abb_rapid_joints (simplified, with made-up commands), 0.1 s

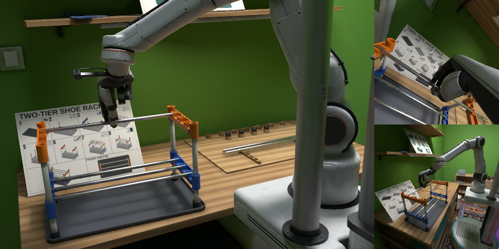R joints -49 16 102 -71 54 73, 576 393 272, 17 -6 -98, 98 -5 17, 6, tips 21 52 176, 33 80 177, 9 80 177, -15 60 80, -31 60 73. Torso joints 544. Base. Camera -599 631 602, 88 -37 -29, -40 -92 -4
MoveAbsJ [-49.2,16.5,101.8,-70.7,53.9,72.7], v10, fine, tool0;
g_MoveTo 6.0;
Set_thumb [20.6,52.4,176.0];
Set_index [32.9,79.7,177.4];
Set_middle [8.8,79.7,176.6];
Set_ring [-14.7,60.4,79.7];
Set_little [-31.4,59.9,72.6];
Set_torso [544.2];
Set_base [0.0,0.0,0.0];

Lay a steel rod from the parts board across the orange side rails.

g_MoveTo 0.0;
Set_thumb [21.6,63.4,173.0];
Set_index [31.9,74.7,176.4];
Set_middle [8.8,73.7,174.6];
Set_ring [-14.3,60.3,79.1];
Set_little [-30.7,59.9,72.5];
Set_base [0.0,0.1,0.0];
